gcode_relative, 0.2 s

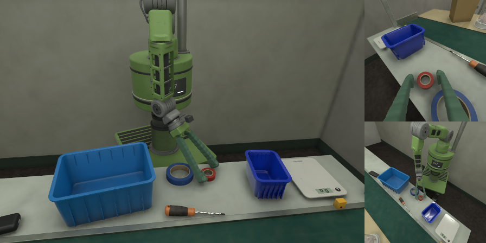R 621 -51 779, 58 34 -74, 50 -86 -1, 84. Camera 1222 -482 1407, -78 40 -48, 46 89 1

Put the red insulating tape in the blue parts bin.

G91 G1 X1.1 Y1.2 Z-2.8
